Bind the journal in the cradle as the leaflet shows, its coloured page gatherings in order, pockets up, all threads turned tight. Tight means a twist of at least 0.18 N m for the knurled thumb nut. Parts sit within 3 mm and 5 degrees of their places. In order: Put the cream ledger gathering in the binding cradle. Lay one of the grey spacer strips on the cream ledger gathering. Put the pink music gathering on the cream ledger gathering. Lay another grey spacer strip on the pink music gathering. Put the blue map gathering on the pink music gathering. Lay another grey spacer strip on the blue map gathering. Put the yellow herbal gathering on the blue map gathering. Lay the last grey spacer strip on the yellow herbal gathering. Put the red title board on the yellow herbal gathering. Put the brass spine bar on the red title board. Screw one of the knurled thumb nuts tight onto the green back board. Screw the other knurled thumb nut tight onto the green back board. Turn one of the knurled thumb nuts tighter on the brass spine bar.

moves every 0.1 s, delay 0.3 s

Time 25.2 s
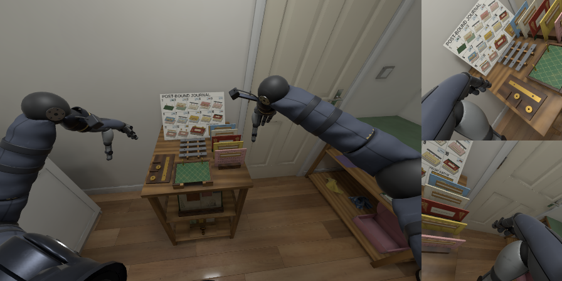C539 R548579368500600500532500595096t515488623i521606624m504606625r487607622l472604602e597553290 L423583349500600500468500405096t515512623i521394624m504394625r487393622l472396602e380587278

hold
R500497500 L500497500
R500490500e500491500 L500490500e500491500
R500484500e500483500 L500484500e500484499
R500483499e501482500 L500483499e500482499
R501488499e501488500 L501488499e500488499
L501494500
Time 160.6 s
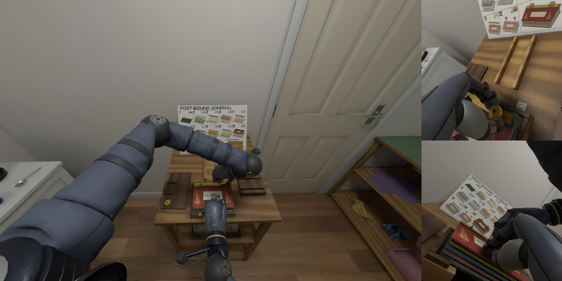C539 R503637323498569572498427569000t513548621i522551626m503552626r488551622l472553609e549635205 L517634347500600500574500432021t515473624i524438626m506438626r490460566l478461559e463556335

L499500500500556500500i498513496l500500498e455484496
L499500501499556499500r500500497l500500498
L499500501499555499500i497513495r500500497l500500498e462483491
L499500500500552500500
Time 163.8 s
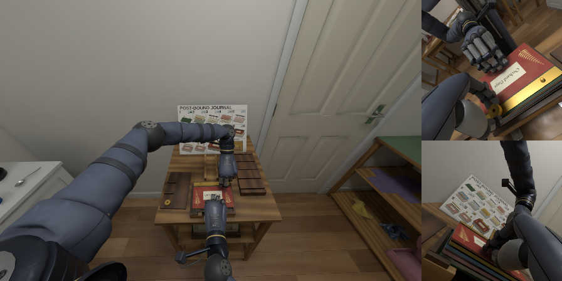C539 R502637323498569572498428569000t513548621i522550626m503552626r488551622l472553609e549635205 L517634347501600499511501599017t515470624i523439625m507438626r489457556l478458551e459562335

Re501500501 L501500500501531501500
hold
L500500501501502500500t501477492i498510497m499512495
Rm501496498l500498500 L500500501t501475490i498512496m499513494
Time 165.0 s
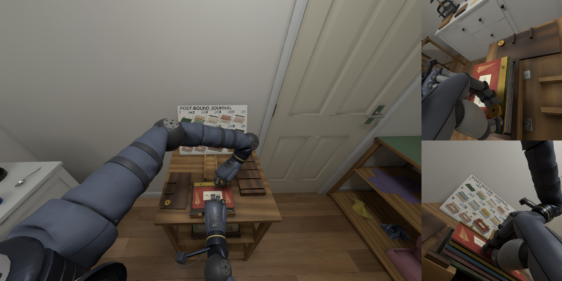C539 R503637323498569572498427569000t513548621i522551626m504553626r488551622l472553609e550636206 L517634347500600500582500558021t515472624i524437625m507436626r489457556l478458551e472559333

L499500501500443500500r500501504l501503505
L499500500500443500500l501501506e450499503
L499500500500443499500t501499500r501502503
L499500500500443499500r501502504e444494497
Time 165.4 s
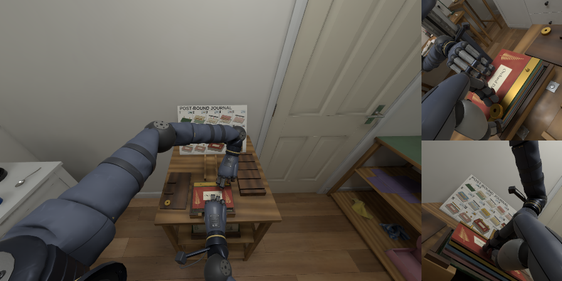C539 R502637323498569572498428569000t513548621i522551626m504553626r488551622l472553609e549635205 L517634347500600500528500596030t514476624i524432625m507431626r490459558l478459552e464561335

L500500499500443499500l500500502
L500499500500445499500r500500502e454485492
L500500499500448499500
L500500499500460499500r499499501
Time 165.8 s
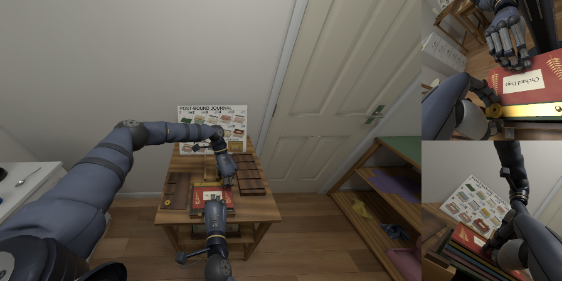C539 R503637323498569572498428569000t513548621i522551626m504553626r488551622l472553609e550635205 L517634347499600500444499583029t515475624i524432625m506431625r490461563l479460558e442561335

L501499499500473499500e493477497
L501500500500479500500r500499501
L501500500500480500500
L500501500500480500500
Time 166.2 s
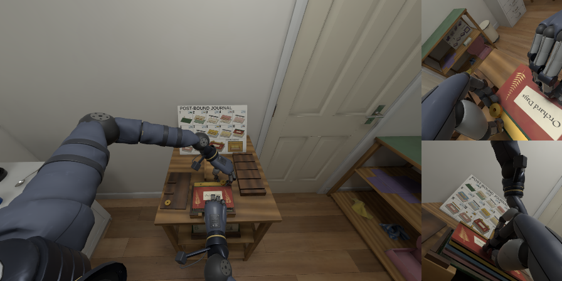C539 R503637323498569572498428569000t513549621i522551626m504553626r488551622l472553609e550635206 L517634347500600500403500523029t515475624i524432625m506431625r490461565l478461559e427553332

L500501500500481500500e531454499
L500500500500485501500e528464498
L501499498499489501500
L500500499499491500500
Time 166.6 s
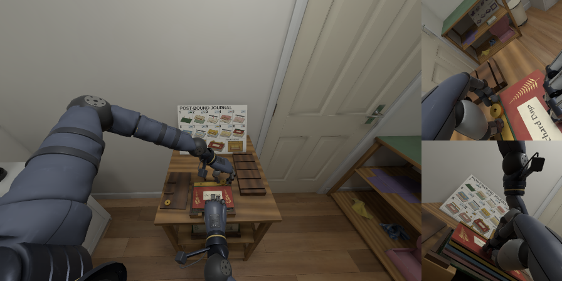C539 R503637323498569572498428569000t513548621i522551626m504553626r488551622l472553609e550635205 L517633347500600500400500492029t515475624i524432625m506431625r490460566l478461559e430540332

L499500501500491499500
L499500502501490500500
L500500502501490500500
L501500501500490500500
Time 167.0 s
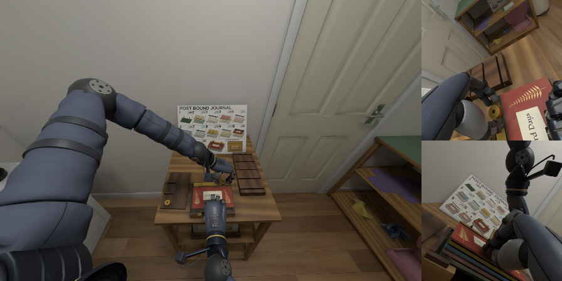C539 R502637323498569572498427569000t513549621i522551626m504553626r488551622l472553609e549635206 L517633346500600500404499474029t515475624i524432625m506431625r490460566l478461559e434533332

L500500500500490500500
L500500500500491500500
L500501501500491500500
L500501501500491500500
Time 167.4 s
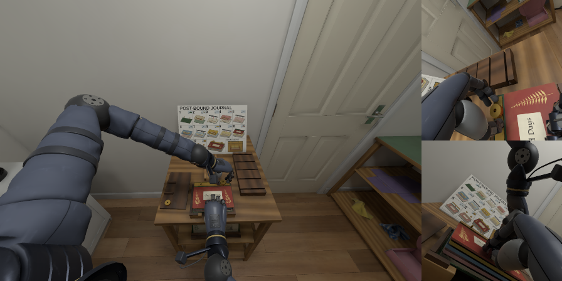C539 R502637323498569572498428569000t513549621i522551626m504553626r488551622l472553609e549635205 L517633347500600500409500459029t515475624i524432625m506431625r490460566l478461559e427542332

L500500500500488500500
L501500500500472500500e506516503
L501501500500454500500
L502500500500446500500e532521509
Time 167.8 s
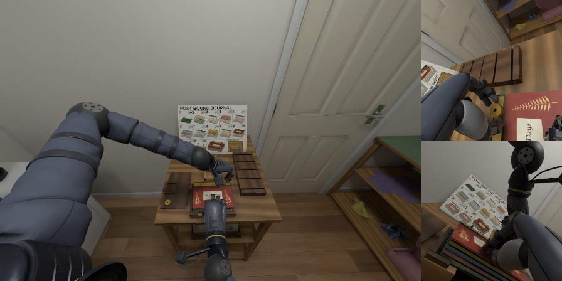C539 R503637323498569572498428569000t513549621i522551626m504553626r488551622l472553609e549635205 L517633347500600500415500447029t515475624i524432625m506431625r490460566l478461559e426547332

L501500500500443500500
L501500501500442501500e550517507
L501501500500443501500
L501501500500443501500e546517501
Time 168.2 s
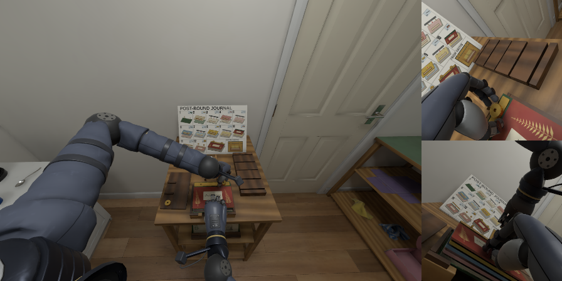C539 R503637323498569572498428569000t513549621i522551626m504553626r488551622l472553609e550635205 L517634347500600500460500408029t515475624i524432625m506431625r490460566l478461559e433555334

L500502499499442501500e546514498
Ri499495498m500495498r500498500l500499500 L500502499499443502500e546496497
Rm500496498r499500500 L501502500499446501500e538488497
Ri499496498r500501500l500501500 L501501501500464501500
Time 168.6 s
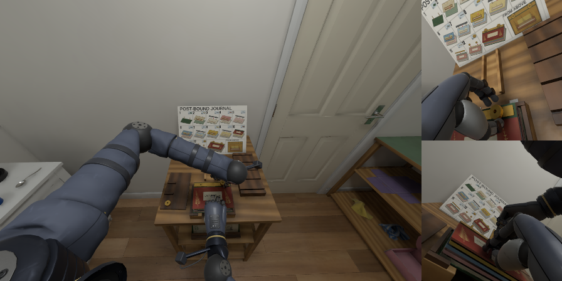C539 R502637323498569572498427569000t513549621i522551626m504553626r488551622l472553609e549635205 L517634347501600500545500411029t515475624i524432625m506431625r490460566l478461559e452563336

Rr500501500l500501500
Rl500499500 L499500501500498500500
Rl501500500 L500500500
hold
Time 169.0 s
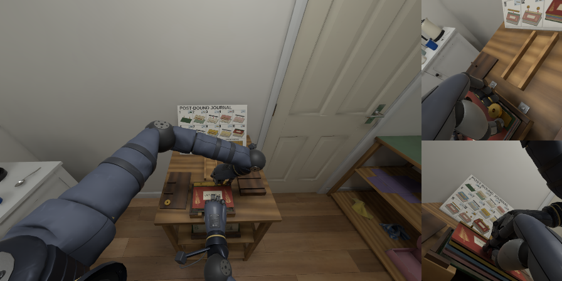C539 R502637323498569572498427569000t513549621i522550626m503552626r487551622l472552609e549635206 L517634347500600500593500465029t515475624i524432625m506431625r490460566l478461559e466561335

Rl500501500
hold
Lt500495500i500505500m500504500
L500500500500502500500
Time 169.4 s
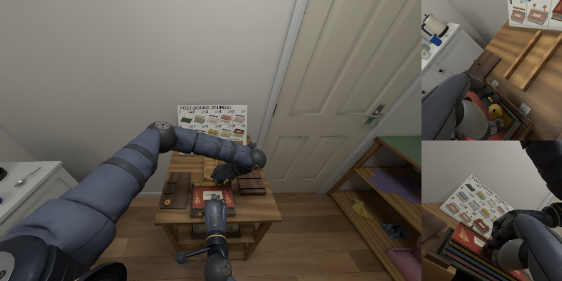C539 R503637323498569572498427569000t512548621i522550625m503552626r487551622l473552609e549635205 L517634347500600500594500466029t515475624i524432625m506431625r490460566l478461559e467562334

L501501500500503500500i500505500m500504500
L500501501500503500500t500501500i500505500m500505500
L500500501500508500500i499500500e497492501
L500500500500517500500t500496499i499502499m500501499
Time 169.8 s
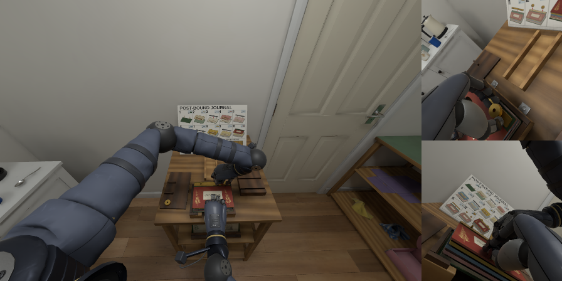C539 R502637323498569572498427569000t512548621i522550625m503552626r487551622l472553609e549635205 L517634347500600500593500464022t515472624i524435625m506434625r490460566l478461559e467562334

L501500500500529500500t501485496i499506497m500504497r500500498l501500498
L501500501500544500500t501483495i499508497m500506497r500500497
L500500501500553500500t501483495i499509497m500508497l501500497e470480504
L499500501500555499500t502481494i498510498m500509497r500500497
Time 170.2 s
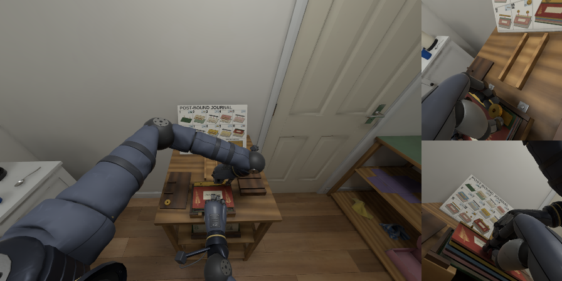C539 R503636323498569572498427569000t512548621i522550625m503552626r487551622l472553609e549635205 L517634347500600500585500447020t515471624i524436625m506437625r490460566l478461559e466559335

L500500501500556500500t502478492i498511497m500510496r500500497l500500498e461480500
L500500500500556500500t503475491i498512496m500510496r500500497l500500498e459479497
Re500499500 L500500500500556500500t503473490r500500497l500499498
Ri499495498m501495498r500496500l500496500 L500500500499556500500i498513495m500511495r500500497l500499498
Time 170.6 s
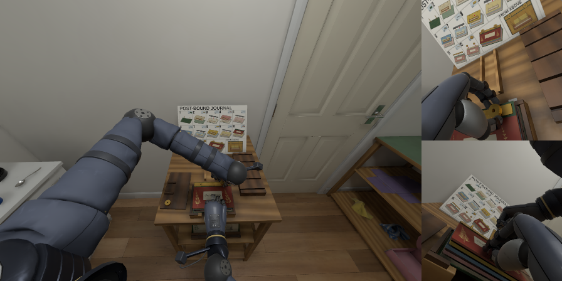C539 R503637323498569573498427569000t512548621i522550625m503552626r487551622l472553609e549635206 L517635347500600500521500402017t515470624i524438625m506438624r490460562l479461556e454553336

Ri499496499r501500500l501500500 L500500500499554500500t502474490l500499498e467484492
Rr500501500l500501500 L500500500499551499500r500499498l500499498e486477493
Rm501496498r500502500l500502500 L500501500499545499500
L500500501500530499500
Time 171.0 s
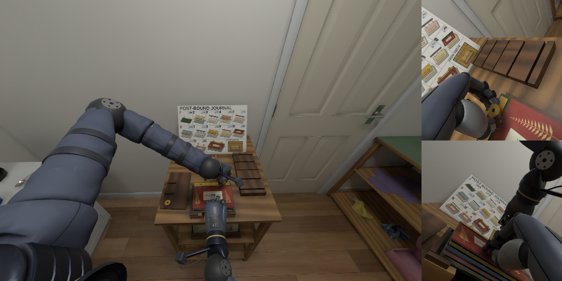C539 R503637323498569572498427569000t512548621i521550625m504552626r487549622l472551609e550635205 L517635347499600500440499420017t516469624i524438625m506437624r491460559l479460553e436544334

L500500501500515499500r499499499l500499499
L500500500499509500500t502478492i498512496m499510496e512489499
L500500500499508500500t502483494i498509497m499508497r499499499e511491499
L500500500500508500500r500499499e506495499
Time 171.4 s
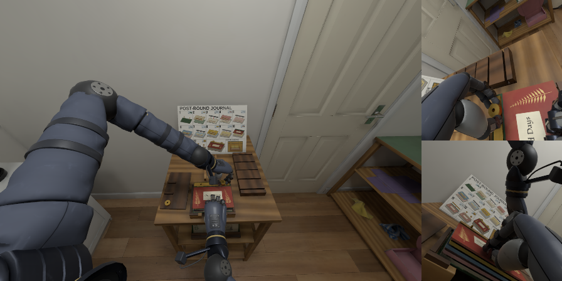C539 R502637323498569572498427569000t513548621i521551626m504553626r487551622l472553609e549635205 L517635347500600501407500465017t515469624i524438625m507437624r491459557l478459552e435533332

L500500501500508500500e501500500
L500500501500508500500r500499499
L501500501500508500500m500507497e489512502
L501500500500509500500t500482494
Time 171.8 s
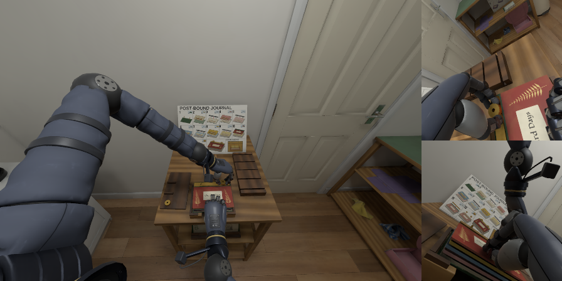C539 R502637323498569572498427569000t513549621i521551626m504553626r487551622l472553609e549635205 L517634347500600500403500476017t516469624i524437625m506437625r490458556l478458551e439529331

L501500500500509500500
L500500500500509500500t500481494i499510497
L500500500500509500500
L500500500500508500500m500507497
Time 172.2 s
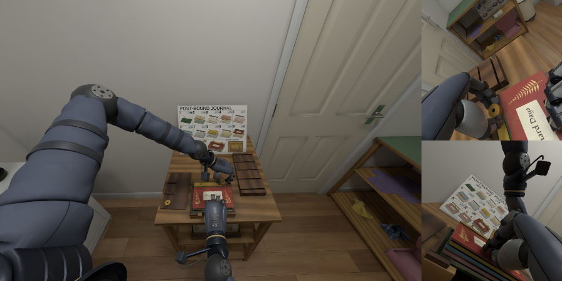C539 R503637323498569572498427569000t513549621i521551626m504553626r487551622l472553609e549635205 L517635347500600500401500489017t516470624i523437625m506438624r490457556l478458551e434535332

L501500501500513500500t500482494
L501500500500525500500e496531501
L500500501500533499500t500481494
L500500501500539500500t501478492i498511496m500508497e514525504
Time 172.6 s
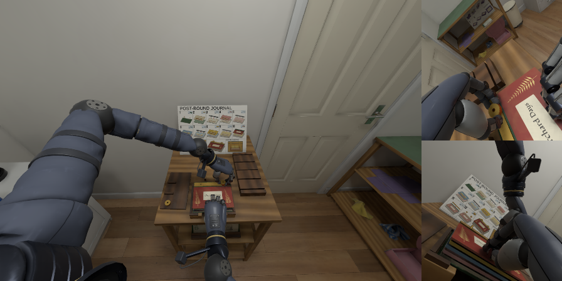C539 R503637323498569572498428569000t513548621i521551626m504553626r487551622l472553609e549635205 L517635347500600500400500502017t516470624i524438625m506438624r490457556l478458551e428545332

L501500501500548500500t501477492i498512496m500509497
L501500501500554500500t502476491i497513496m500510496e543514508
L501500501500556500500t502475490i497514495m500511495
L501500500501557500500e554505504
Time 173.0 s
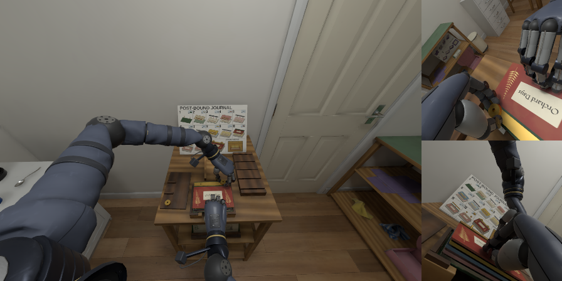C539 R503637323498569572498427569000t512549621i521551626m504553626r487551622l472553609e549635205 L517634347500600500415500553017t515469624i524438625m506437624r490457556l478458551e430557333

L501500500501557500500
L501500500501557501500e551497497
L501500500501557501500
L501500500501557501500e537492494
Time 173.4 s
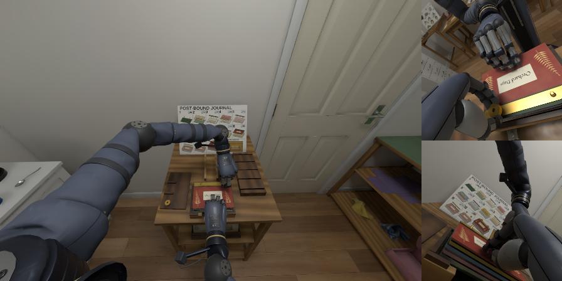C539 R503637323498569572498428569000t512548621i521551626m504553626r487551622l472553609e549635205 L517635347501600500484500599017t516469624i524438625m506437624r490457556l478458551e450562336

L500500500501557501500
L500499500501548501500e518488496
Re501500501 L500499500501526501500
L500500501501509501500
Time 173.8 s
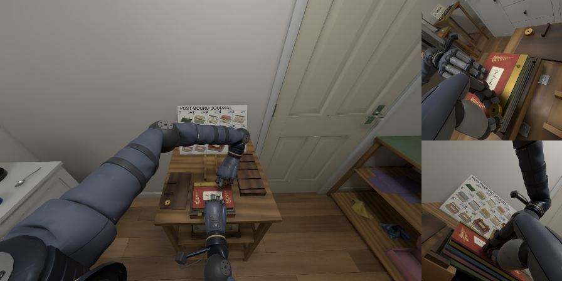C539 R502637323498569572498428569000t513549621i521551626m504553626r487551622l472553609e549635205 L517635347501600499564500577017t516469624i524438625m506438624r490457556l478458551e468561334

hold
hold
L500499500501498500500t500484495i499509497m500506498
L500499500501495500500t500497500i500501500m500501500
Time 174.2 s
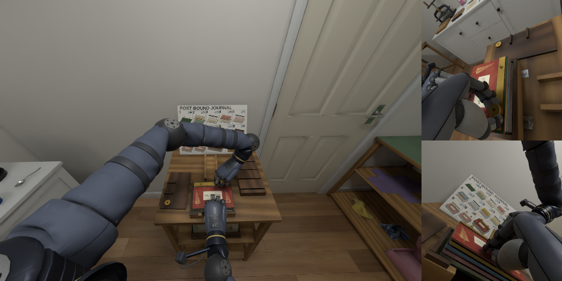C539 R503637323498569572498428569000t513549621i521551626m504553626r487551622l472553609e549635205 L517635347500600498586501551017t516469624i524438625m506438624r490457556l478458551e473559333

L499499500501491500500t500501500i500499500m500499500
L499499501500484500500t500502500i499497500m500498500
L500499501500467500500t501503499i499496499m500497499e490504502
L500498501500451500500i500496500m500497500
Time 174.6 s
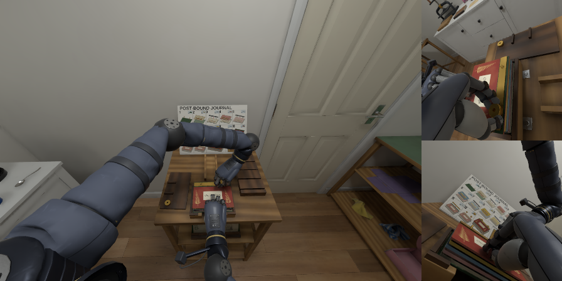C539 R502637323498569572498428569000t513548621i521551626m504553626r487551622l472553609e549635205 L517634347500600500583500555019t516471624i524437625m506437625r490457556l478458551e473559333

L499498501500444500500t501502500e469504506
L498500500500443500500t500502500r500501502l500501502
L499500500500443500500t499501500i500499500m500499500r500501504l500501503e452500504
L500500500500443499500t499501500m500498500r500503505l501502505
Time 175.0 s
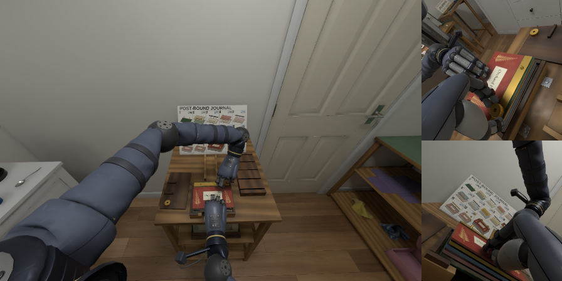C539 R502637323498569572498427569000t513549621i521551626m504553626r487551622l472553609e549635206 L517634347500600500540500592026t516474624i523433625m506434624r490457556l478458551e468561334

L500499500500442499500r500501506l500501503e445495498
L499500500500443500500l501502504
L499500500500446500500r500500504e454488492
L500500499501449499500l501501503
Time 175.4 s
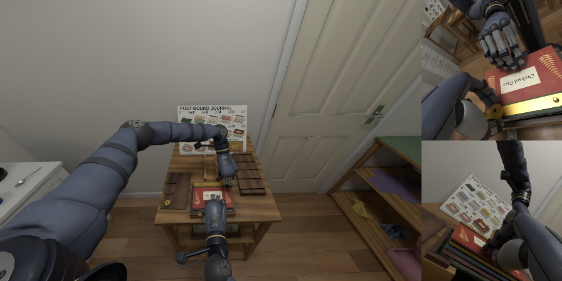C539 R502637323498569572498428569000t513549621i521551626m504553626r487551622l472553609e549635205 L517634347500600500456500590029t516475624i524432625m506432625r490460560l478460555e448561336

Re500500500 L501500499501459499500r500500502e477477494
L501500499500471499500
L500500500500478499500
L500500500500480500500e505471499
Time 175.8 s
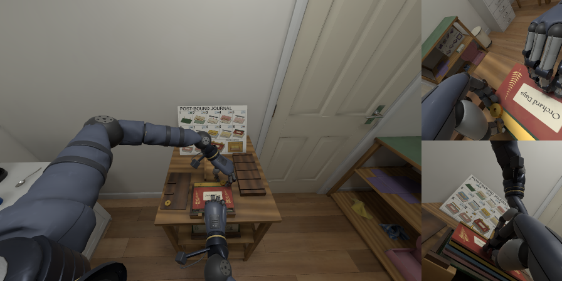C539 R503638323498569572498428569000t512549621i521551626m504553626r487551622l472553609e550635205 L517634347499600500405499531029t516475624i524431625m506431625r490460565l479461559e429556333

L500500500500481500500
L501500500500481500500
L500501500500484500500e529461498
L500500500499488500500
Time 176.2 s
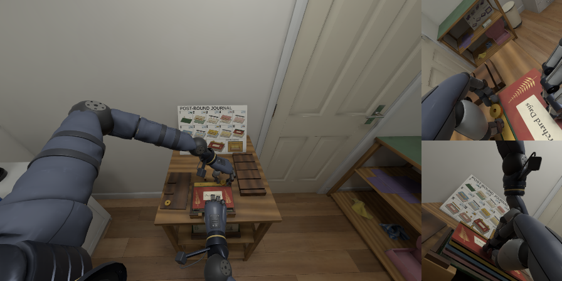C539 R503637323498569572498428569000t512549621i521551626m504553626r487551622l472553609e550635205 L517634347500600500400500497029t516475624i524431625m506431625r490460566l479461559e428545332

L500500499499490500500
L499500500500490500500
L499500502500490500500
L500500502500490500500
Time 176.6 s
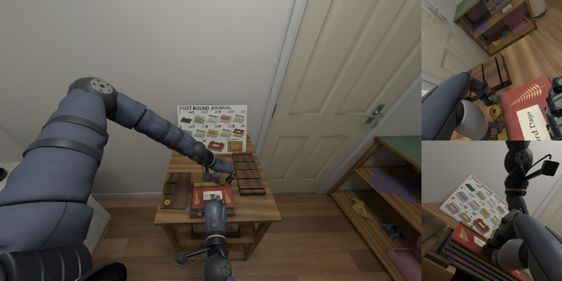C539 R502637323498569572498427569000t513549621i521551626m504553626r487551622l472553609e549636206 L517634347500600500403500476029t516475624i524431625m506431625r490460566l479461559e436531332

L501500501500491500500
L501500500500491500500
L500500500500490500500
L500501500500490500500
